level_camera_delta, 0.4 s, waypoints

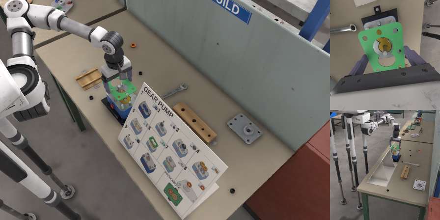R -166 857 718, 0 100 -1, -78 -1 -63, 99. Base. Camera 998, 3 82 57, 100 -3 0

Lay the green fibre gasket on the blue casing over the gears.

R510528488500500500491 B500500500
